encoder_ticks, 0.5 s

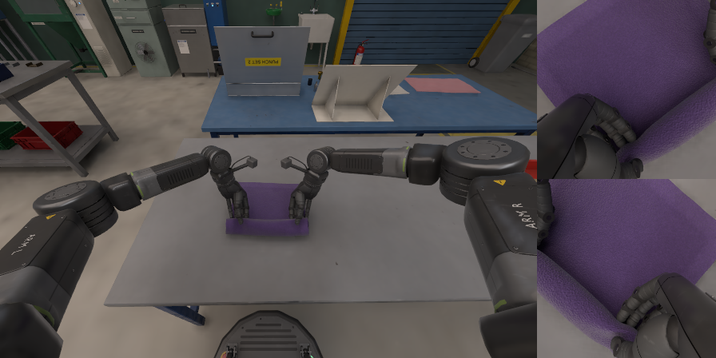R joints 89 28 -115 80 113 -62 41, 420 -91 44, -75 15 -64, 66 20 -73, 18, tips 15 30 124, 21 63 125, 4 65 125, -12 59 122, -28 61 109. L joints 70 29 -84 79 91 -79 45, 424 87 43, -75 -15 -64, -66 19 73, 21, tips 15 -29 125, 21 -64 125, 4 -66 125, -12 -60 122, -28 -61 109. Torso joints 316. Base. Head 0 46. Camera 85 0 607, 68 0 -73, 0 -100 0
3059,2362,741,2958,3334,1347,2510,18,15,30,124,21,63,125,4,65,125,-12,59,122,-28,61,109,2846,2382,1090,2944,3083,1144,2558,21,15,-29,125,21,-64,125,4,-66,125,-12,-60,122,-28,-61,109,316,0,0,2048,2047,2569

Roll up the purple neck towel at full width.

3039,2341,755,2897,3344,1328,2475,18,15,31,124,21,62,125,4,65,125,-12,59,122,-28,61,109,2844,2358,1094,2886,3088,1138,2524,19,15,-31,124,21,-63,125,4,-65,125,-12,-60,122,-28,-61,109,316,0,0,2048,2047,2568
